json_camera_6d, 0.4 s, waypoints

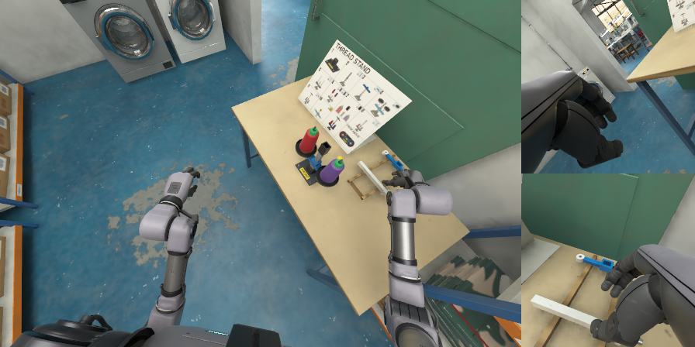R 515 21 687, -20 2 98, 88 -43 18, 40, tips 15 19 124, 23 75 125, 5 74 125, -11 40 67, -27 38 60. L -247 31 661, 1 -4 100, -10 99 4, 25, tips 15 -27 124, 22 -67 125, 5 -67 125, -11 -40 66, -27 -38 59. Base. Head 9 67. Camera 739, 0 -40 -92
{"right": {"position": [0.515, 0.021, 0.687], "rotation": [-0.430, -0.900, -0.069, 0.882, -0.435, 0.183], "gripper": 0.040, "thumb": [0.015, 0.019, 0.124], "index": [0.023, 0.075, 0.125], "middle": [0.005, 0.074, 0.125], "ring": [-0.011, 0.040, 0.067], "little": [-0.027, 0.038, 0.060]}, "left": {"position": [-0.247, 0.031, 0.661], "rotation": [0.995, 0.103, -0.008, -0.102, 0.994, 0.037], "gripper": 0.025, "thumb": [0.015, -0.027, 0.124], "index": [0.022, -0.067, 0.125], "middle": [0.005, -0.067, 0.125], "ring": [-0.011, -0.040, 0.066], "little": [-0.027, -0.038, 0.059]}, "base": [0.000, 0.000, 0.000], "head": [0.160, 1.163]}

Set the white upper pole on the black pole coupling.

{"right": {"position": [0.511, 0.027, 0.721], "rotation": [-0.430, -0.900, -0.069, 0.882, -0.435, 0.183], "gripper": 0.041, "thumb": [0.015, 0.019, 0.124], "index": [0.023, 0.074, 0.125], "middle": [0.005, 0.074, 0.125], "ring": [-0.011, 0.041, 0.066], "little": [-0.027, 0.038, 0.060]}, "left": {"position": [-0.247, 0.031, 0.660], "rotation": [0.995, 0.103, -0.008, -0.102, 0.994, 0.037], "gripper": 0.024, "thumb": [0.015, -0.027, 0.124], "index": [0.022, -0.067, 0.125], "middle": [0.005, -0.067, 0.125], "ring": [-0.012, -0.041, 0.066], "little": [-0.027, -0.038, 0.059]}, "base": [0.000, 0.000, 0.000], "head": [0.160, 1.163]}
